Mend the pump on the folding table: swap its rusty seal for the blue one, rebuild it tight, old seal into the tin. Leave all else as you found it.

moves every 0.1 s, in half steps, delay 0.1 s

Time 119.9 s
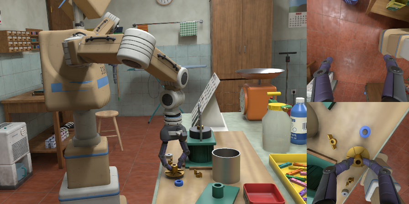C511 R513605500499600499406499467018t500483646i500517646e488504465 L432559766500600500516500401126t500575646i500426647e437467712

hold
hold
hold
hold
hold
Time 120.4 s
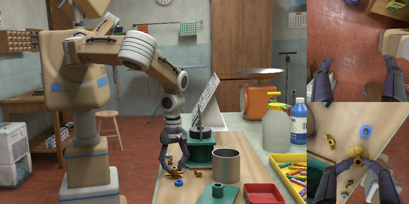C511 R513606500500600500406499467018t500483646i500517646e488504465 L432559766500600500516500401126t500575646i500426647e437467712

hold
R500498500
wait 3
Rt500507498i500490497
R499494498t500499500i500499500
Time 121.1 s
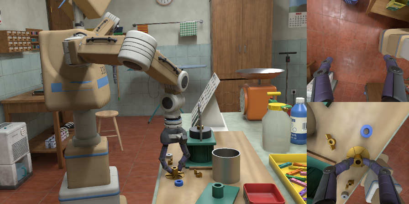C511 R513606500500600500406499467018t500483646i500517646e488504465 L432559766500600500516500401126t500575646i500426647e437467712

Rt500498500i500502500
R498490500t500496500i500504500
R498476500t500493500i500507500
R499458498i500506500
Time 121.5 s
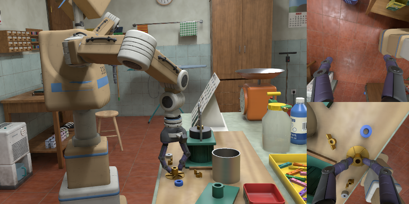C511 R513604500500600500406500467027t500478646i500522647e487503464 L432559766500600500516500401126t500575646i500426647e437467712

R499436498
R498418500t500496500i500505500
R505402505500498500500t500484500i500516500
R511398513500496500500t500473500i500527500e499448506
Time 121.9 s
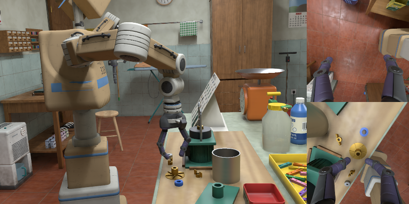C511 R513588501500600500406500466045t500469646i500530647e484496462 L432559766500600500516500401126t500575646i500426647e437467712

R516392518500494502500t500476500i500525500e505430520
R519388521500492502500e505416530
R519386523500492502500e502410535
R520388526500492502500e498412541
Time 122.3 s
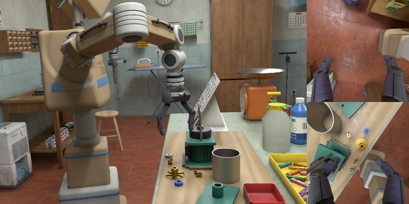C511 R517566505501600500408501462092t500445647i500554647e484481466 L432559766500600500516500401126t500575646i500426647e437467712

R527404531500488502500e504420552
R539426543500484502500e515436563
R552474556500480500500e539470576
R563518569500478500500e558500584
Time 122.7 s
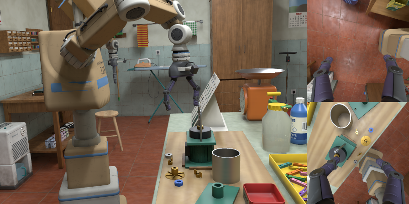C511 R525552514500600500412500452093t500445646i500555647e487468478 L431559767500600500516500401126t500575646i500426647e437467712

R567542572500476500500e563522588
R561542569502476499500e556530584
R545532552502480499500
R529520534500488498500
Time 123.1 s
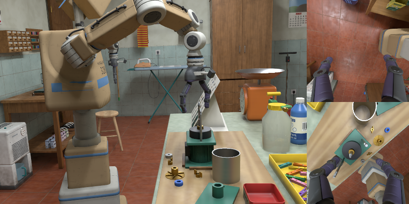C511 R538560528499600500421499439093t500445646i500555647e498473495 L432559767500600500516500401126t500575646i500426647e437467712

R513510514500494498500
hold
R499500498
hold
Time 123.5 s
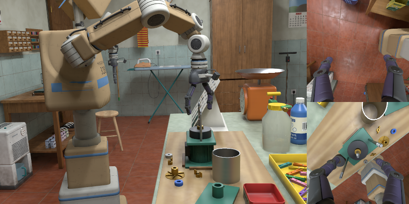C511 R540561530499600500423499437093t500445646i500555647e499474497 L432559766500600500516500401126t500575646i500426647e437467712

R499502498
R499514498
R499532498
R499552496
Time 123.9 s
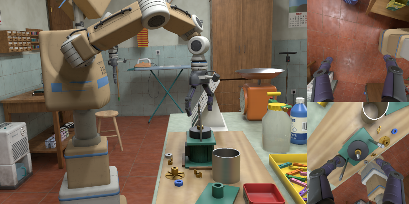C511 R540565530499600500423499437093t500445646i500555647e500476497 L432559767500600500516500401126t500575646i500426647e437467712

R497562495
R497562497
R497554497500500498500t500506500i500496500e513544497
R499542498e511542497
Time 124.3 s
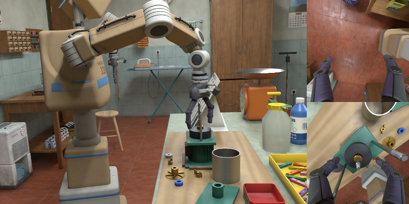C511 R540577530499600500423499437091t500446646i500554647e503484497 L432559766500600500516500401126t500575646i500426647e437467712

R499532498i500496500e508530500
R499518498i500496500
R497506497i500496500
Rt500501500i500496500
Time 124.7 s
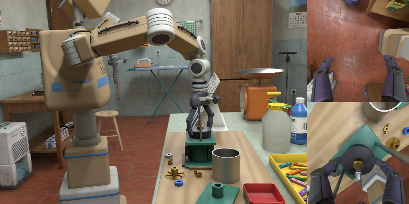C511 R540582530500600500423500437082t500451646i500549647e504488497 L432559766500600500516500401126t500575646i500426647e437467712

Rt500502500i500495500
Rt500503500
R499496498t500501500i500498500
R499490498t500505500i500491500
R499476498t500510499i500485499
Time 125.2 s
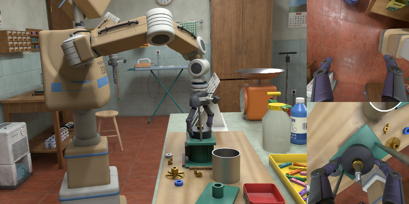C511 R540582530500600500423500437079t500451646i500547647e504487496 L432559766500600500516500401126t500575646i500426647e437467712

R499458498t500511499i500483498
R499436498t500512499i500482498
R497418497t500512499i500482498
R496408499
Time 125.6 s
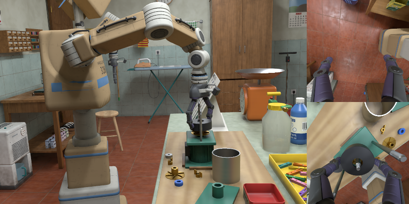C511 R540570530500600500423500437077t500452646i500546647e502481496 L432559766500600500516500401126t500575646i500426647e437467712

R496408501
R495408511e481442526
R491414527e480440540
R481442559e491460553
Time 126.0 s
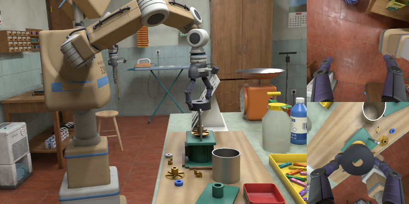C511 R539552533500600500423501437077t500452646i500546647e497469499 L432559766500600500516500401126t500575646i500426647e437467712

R472472588e503482565
R469502602
R469520600
R472548588
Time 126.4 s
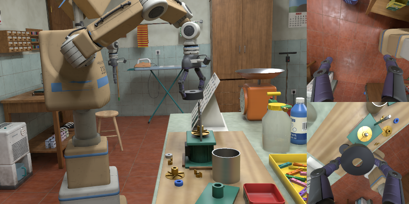C511 R534551553500600499423500437077t500452646i500546647e499468512 L432559767500600500516500401126t500575646i500426647e437467712

R477572570
R480588563
R481592559
R481594559
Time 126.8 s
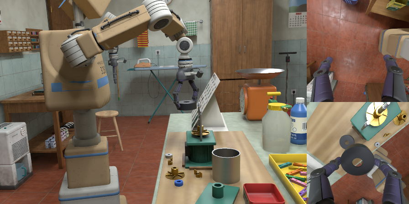C511 R529570569499600499423499437077t500452646i500546647e503479523 L432559766500600500516500401126t500575646i500426647e437467712

R480590557
R480590557
R482592557
R483588553
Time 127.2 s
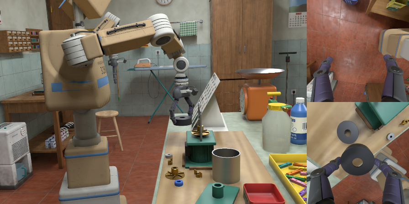C511 R526587579499600499423499437077t500452646i500546647e504492536 L432559767500600500516500401126t500575646i500426647e437467712

R485580546
R488568532
R494554515
R497544503
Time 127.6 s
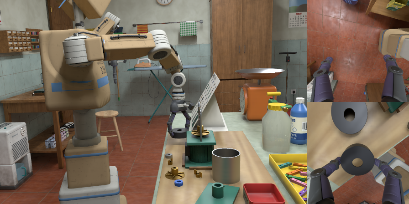C511 R524602587499600499423499437077t500452646i500546647e502504545 L432559767500600500516500401126t500575646i500426647e437467712

R499534498
R499520498
hold
hold
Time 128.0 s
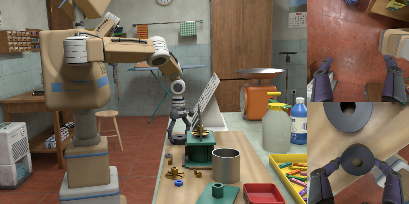C511 R524607587500600500423500437077t500452646i500546647e501508546 L432559767500600500516500401126t500575646i500426647e437467712

hold
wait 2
R497496495
hold
hold
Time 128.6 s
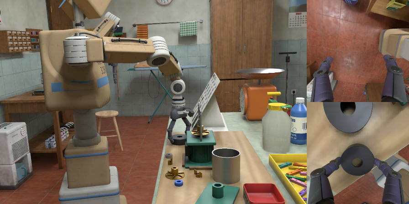C511 R524607587500600500423500437077t500452646i500546647e501508546 L432559767500600500516500401126t500575646i500426647e437467712

hold
R497496497t500506500i500491500
Rt500499500i500500501
R497494497t500498500i500502500
R497490497t500496500i500504500
R499476498t500492500i500508499
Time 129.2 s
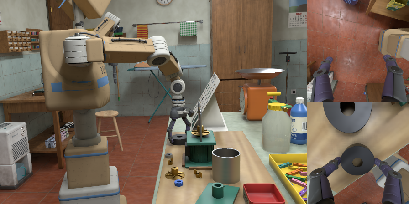C511 R524606587500600500423500437084t500449646i500549647e501507545 L432559767500600500516500401126t500575646i500426647e437467712

R499462496t500507500i500495500
R501442488t500515500i500489500
R501426478i500488500
R509420457i500488500
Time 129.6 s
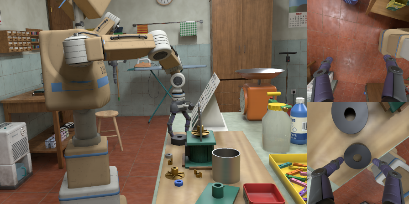C511 R524596585500600500423500437065t500460646i500542647e503499541 L432559767500600500516500401126t500575646i500426647e437467712

R514416435i500488500
R516420426t500509500i500488500
R519418422t500511500i500495500
R518422426t500510500i500495500
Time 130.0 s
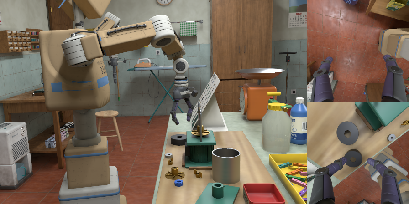C511 R528579572501600500423501437044t500469646i500529647e505487526 L432559766500600500516500401126t500575646i500426647e437467712

R516422426i500496500
R516420426t500503499i500492498
R519418424t500501500i500499500
R519420424i500501500
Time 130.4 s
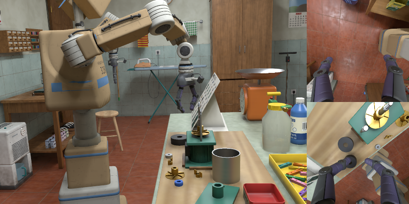C511 R532563557500600500423501437033t500474646i500524646e503477513 L432559766500600500516500401126t500575646i500426647e437467712

R519424424i500502501e474448463
R520444418e472454464
R522468411e479474460
R518512418e495506462
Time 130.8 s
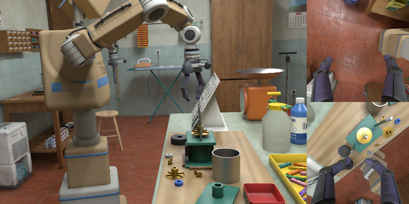C511 R537552541500600500423500437035t500474646i500526647e498468503 L431559767500600500516500401126t500575646i500426647e437467712

R514544433e509530465
R509552455
R505536472
R501518486
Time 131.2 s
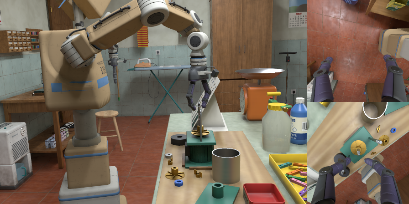C511 R540561530500600500423500437035t500474646i500526647e499473497 L432559766500600500516500401126t500575646i500426647e437467712

hold
hold
hold
R497512497
R497526497
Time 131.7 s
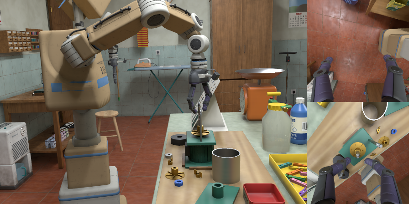C511 R540561530500600500423500437035t500474646i500526647e499474497 L432559766500600500516500401126t500575646i500426647e437467712

R499542498
R499550498
R499550498
R499544498t500505500i500494500
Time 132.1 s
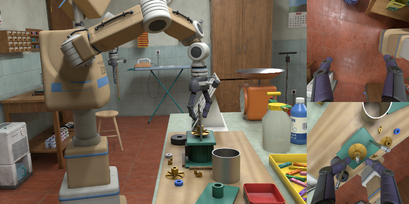C511 R540571530500600500423500437035t500474646i500526647e502480497 L432559766500600500516500401126t500575646i500426647e437467712

R497536497
R497526497t500505500i500494500
R497514497t500505500i500494500
Rt500505500i500494500
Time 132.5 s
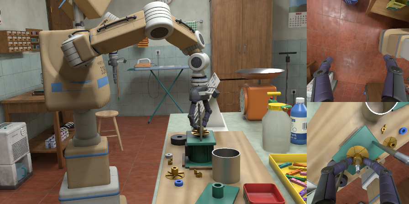C511 R540578530500600500423500437024t500480646i500520647e503484497 L432559766500600500516500401126t500575646i500426647e437467712

Rt500499500i500494500
Rt500503499i500494498
Rt500509497i500488495
R499496498t500515494i500482491
R499492498
R499478498t500515495i500481492
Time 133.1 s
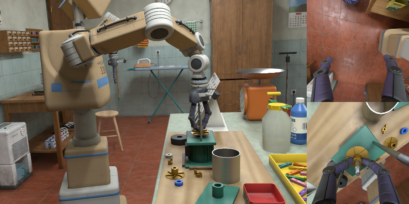C511 R540578530500600500423500437018t500482646i500516646e503483497 L432559766500600500516500401126t500575646i500426647e437467712

R499460498t500514495
R499438498i500480492
R496420499
R496412499
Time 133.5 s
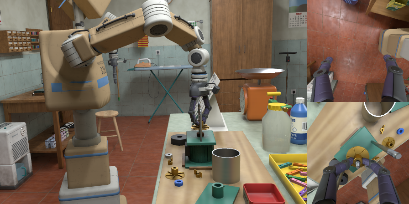C511 R540569530500600500423500437018t500483646i500517647e500477496 L432559766500600500516500401126t500575646i500426647e437467712

R493414502
R482416522
R467428543e483454529
R451460564e489466534
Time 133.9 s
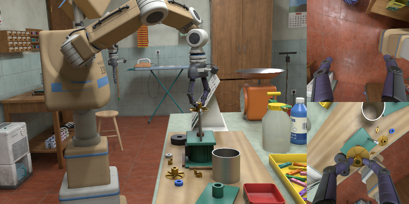C511 R538552533500600500423501437018t500483646i500517647e496468498 L432559766500600500516500401126t500575646i500426647e437467712

R443496573e502488535
R449542564e517518531
R461576548
R468594539
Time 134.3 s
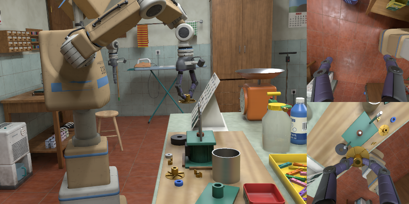C511 R528555547500600499423500437018t500483646i500517647e499470504 L431559767500600500516500401126t500575646i500426647e437467712

R468594539
R468594539
R471592536
R472594532
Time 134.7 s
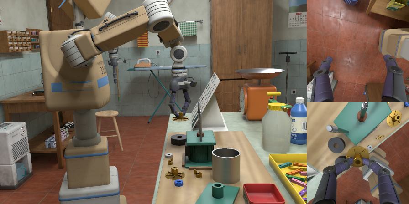C511 R522575555500600499423499437018t500483646i500517647e505482511 L432559766500600500516500401126t500575646i500426647e437467712

R474596529
R480586524
R484574517
R489560510
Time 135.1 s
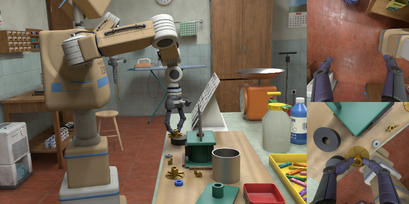C511 R517594561500600500423499437018t500483646i500517647e507495518 L432559767500600500516500401126t500575646i500426647e437467712

R493548502
R496540501
R499532498
R499518498
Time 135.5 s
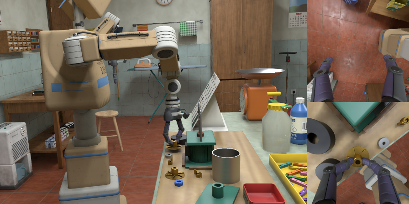C511 R516604563500600500423500437018t500483646i500517647e508502520 L432559766500600500516500401126t500575646i500426647e437467712

hold
hold
Rt500510496i500485494
Rt500504499i500495499
R499494498t500499500i500501500
